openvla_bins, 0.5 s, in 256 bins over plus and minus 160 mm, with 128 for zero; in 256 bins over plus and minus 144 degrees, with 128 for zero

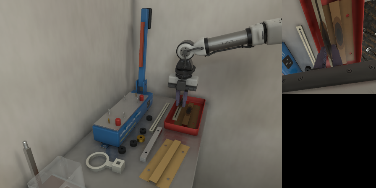R 168 39 787, 0 90 43, 93 16 -34, 15. Base. Camera 428, 0 -90 -43

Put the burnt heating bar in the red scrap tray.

129 150 139 128 128 128 23 128 128 128
